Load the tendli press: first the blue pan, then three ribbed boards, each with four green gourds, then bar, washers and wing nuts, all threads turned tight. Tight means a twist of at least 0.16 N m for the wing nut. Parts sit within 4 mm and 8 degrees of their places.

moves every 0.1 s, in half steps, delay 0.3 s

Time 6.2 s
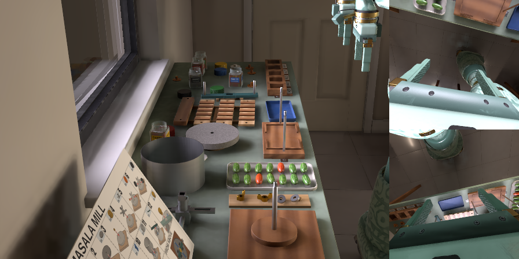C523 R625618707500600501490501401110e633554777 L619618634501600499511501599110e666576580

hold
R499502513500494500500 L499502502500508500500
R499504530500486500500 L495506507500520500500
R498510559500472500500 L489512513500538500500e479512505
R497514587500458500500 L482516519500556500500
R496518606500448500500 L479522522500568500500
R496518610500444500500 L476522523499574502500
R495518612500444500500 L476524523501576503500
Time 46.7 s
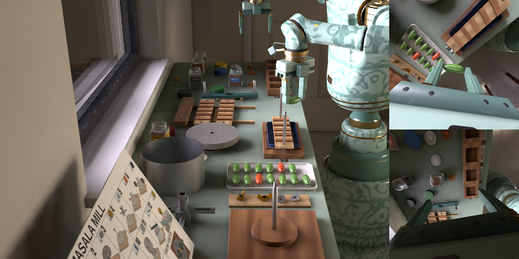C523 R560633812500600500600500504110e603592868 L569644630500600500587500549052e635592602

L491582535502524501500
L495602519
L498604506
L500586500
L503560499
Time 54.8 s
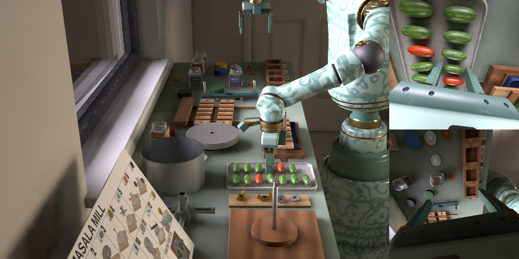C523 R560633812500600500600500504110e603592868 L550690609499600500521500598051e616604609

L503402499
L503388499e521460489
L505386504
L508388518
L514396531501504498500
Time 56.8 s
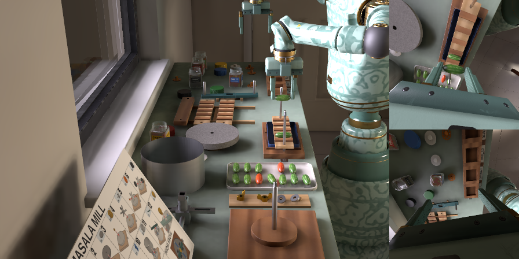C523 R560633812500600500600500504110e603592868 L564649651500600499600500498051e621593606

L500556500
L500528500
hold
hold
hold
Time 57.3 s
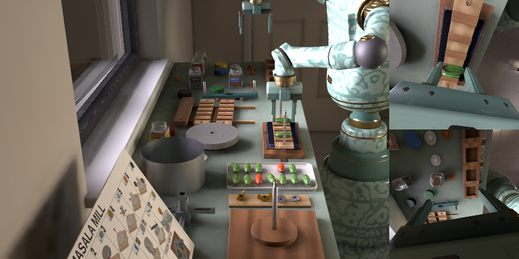C523 R559633812500600500600500504110e603592868 L566673657500600500599500490051e617600608

L500514500498500499500
L499528502498502499500
L499530502
L502524501
hold
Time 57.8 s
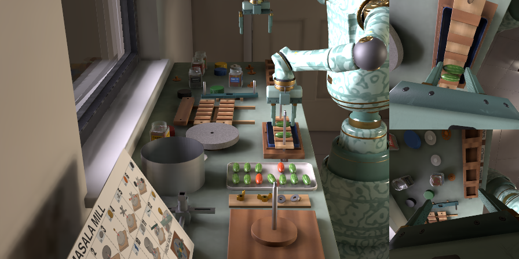C523 R560633812500600500600500504110e603592868 L566676657500600499599499490051e617601608

L503504499
L500500500
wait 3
L500500500500500500510
hold
hold
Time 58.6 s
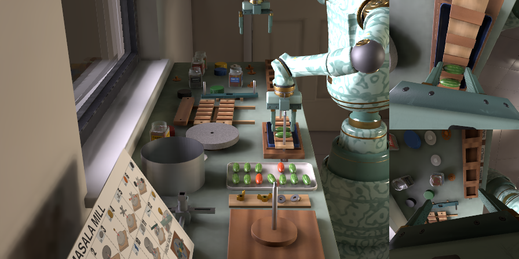C523 R560633812500600500600500504110e603592868 L567680657500600499599499489051e616603609

hold
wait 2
L500480500
L501458498
L503428499
L503406497
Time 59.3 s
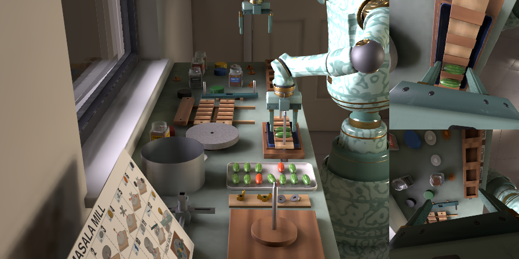C523 R560633812500600500600500504110e603592868 L567680657501600499599499489061e616603609

L501394485
L503398471500498500500
L501416458500478500500
L501440447500452500500
L502460441501434498500
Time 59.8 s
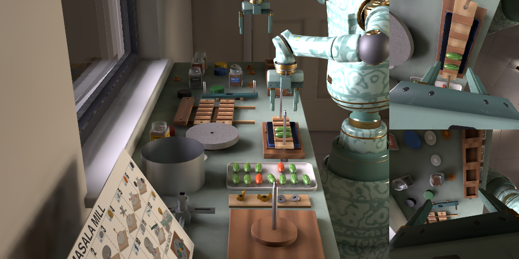C523 R560633812500600500600500504110e603592868 L566661656500600499599500489061e619597607

L501474436501426498500
L501484430500422500500
L501492421500422500500
L500498416500422500500
L499502418500422500500
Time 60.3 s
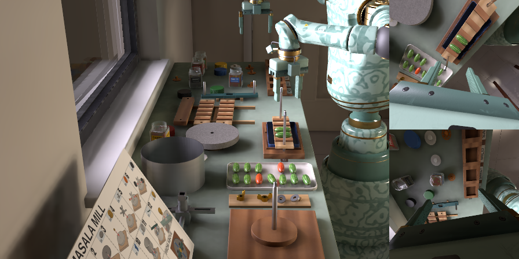C523 R560633812500600500600500504110e603592868 L567646640500600500592500539061e628592604

L501510425500422500500
L501516430500424500500
L500526438500426500500
L500538444500432500500
L500564451500458500500
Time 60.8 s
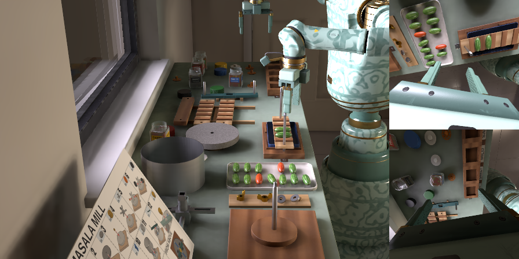C523 R560633812500600500600500504110e603592868 L567647620500600500544500590061e637592602

L499588459
L499602474
L500602489499502502500
L500582500e480506501
L501556503
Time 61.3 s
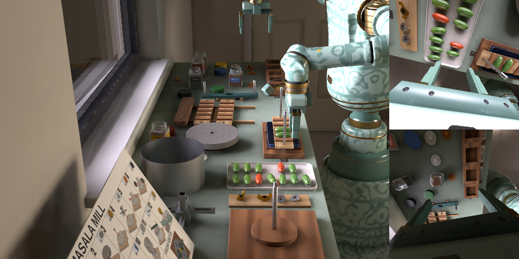C523 R560633812500600500600500504110e603592868 L567663607501600501506499600061e638594602

L499526502
hold
hold
hold
hold
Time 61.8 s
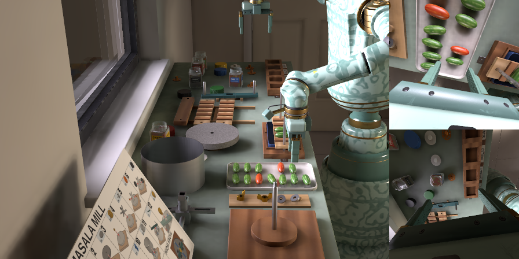C523 R560633812500600500600500504110e603592868 L567679606500600500507500600061e634596603

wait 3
L500514504
L502530507
L500540504
L501540503
L502534501
L502524501
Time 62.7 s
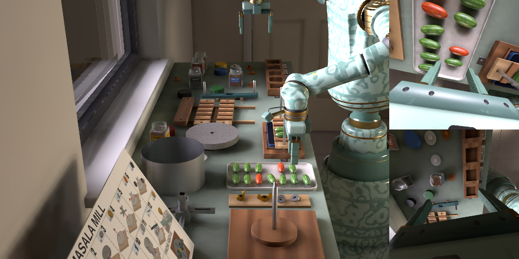C523 R560633812500600500600500504110e603592868 L567682607500600500507500600061e633597603

L500512500500498500500
hold
hold
L500498500500500500497
hold
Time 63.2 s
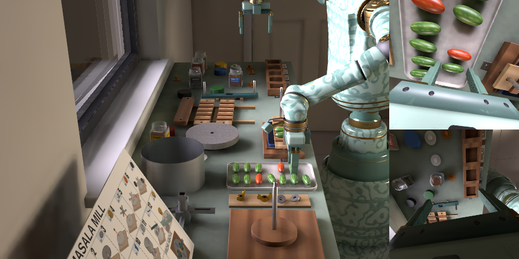C523 R560633812500600500600500504110e603592868 L567690607500600500507500600061e630599604

L500498500500500500497
hold
L502498501500500500497
hold
L500500500500500500497
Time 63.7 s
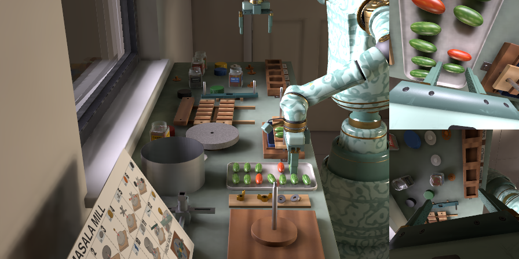C523 R560633812500600500600500504110e603592868 L567690607500600500506500600056e630599604

L500500500
hold
hold
L502500501500500500497
hold
hold
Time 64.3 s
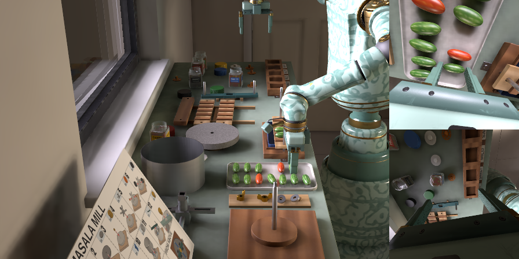C523 R560633812500600500600500504110e603592868 L567690607500600500506500600052e630599604

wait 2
L501482498
L501460498
L500430500
L502408501500502500500
L502394501
L501392503
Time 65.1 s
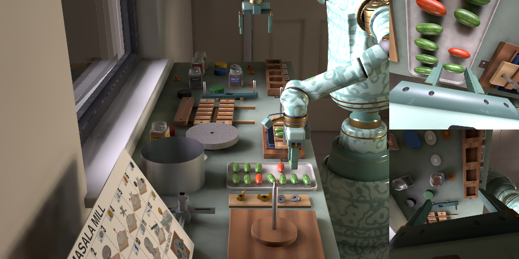C523 R559633812500600500600500504110e603592868 L567686607500600500506500600051e632598603

L501394513
L503398527500504500500
L502414544500522500500
L502436556499542497500
L501456569499560497500
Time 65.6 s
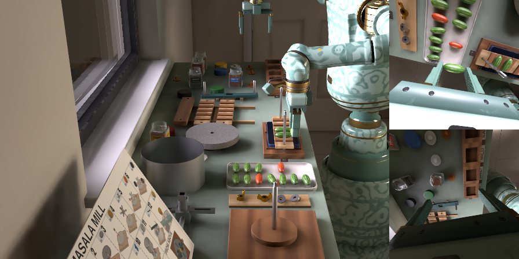C523 R560633812500600500600500504110e603592868 L567657609500600500507500600051e639594602

L500472577500570500500
L501486586500576500500
L503494593499576497500
L503498598499576497500e454492508
L502500600500576500500e453488510
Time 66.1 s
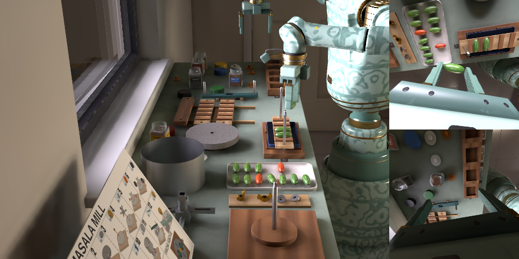C523 R559633812500600500600500504110e603592868 L567644625500600500551501586051e637592602

L502504595500576500500
L502510589501574498500
L500522577501574498500
L500536566502570501500
L501558558502546501500
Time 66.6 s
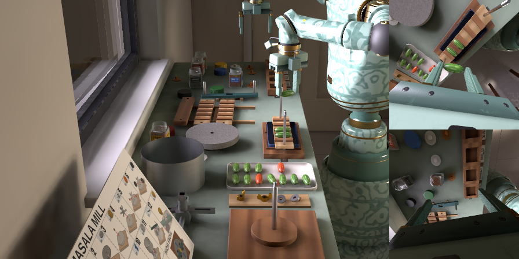C523 R560633812500600500600500504110e603592868 L567644650500600498594500533051e625590605

L500578549502520501500
L500594532
L501596515
L500578504
L500552500
